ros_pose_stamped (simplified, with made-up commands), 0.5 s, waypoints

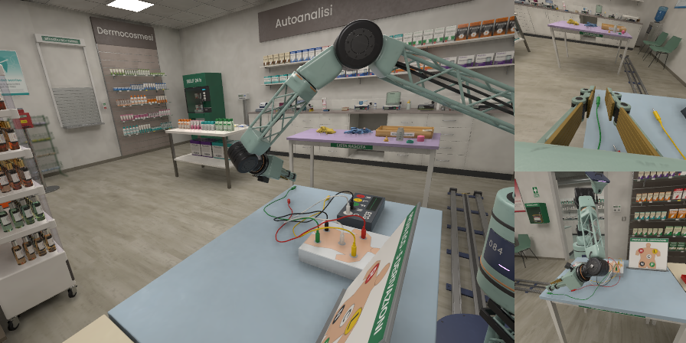R 786 -356 76, -51 -72 -48, -82 58 0, 28. Camera 849 729 451, 7 -95 -30, -100 -5 -6
pose: {position: {x: 0.7857, y: -0.3563, z: 0.0764}, orientation: {x: 0.397, y: -0.763, z: 0.234, w: 0.453}}
gripper: {position: 0.0277}

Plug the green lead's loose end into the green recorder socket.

pose: {position: {x: 0.7753, y: -0.3703, z: 0.0525}, orientation: {x: 0.409, y: -0.751, z: 0.249, w: 0.454}}
